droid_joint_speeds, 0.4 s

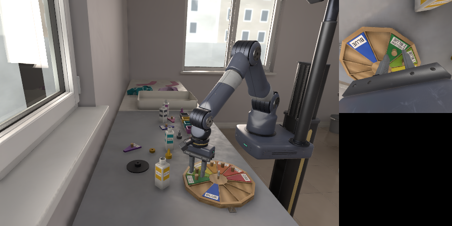R joints -37 53 74 0 53 -13, 482 313 51, 0 0 -100, 76 -65 0, 37. Torso joints 501. Base. Camera 678 1009 531, -11 -94 -32, -99 10 3

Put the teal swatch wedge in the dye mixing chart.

[0.31, -0.37, 0.52, 0.01, -0.16, 0.25, 0.66, 0.000, 0.000, 0.000, 0.000]
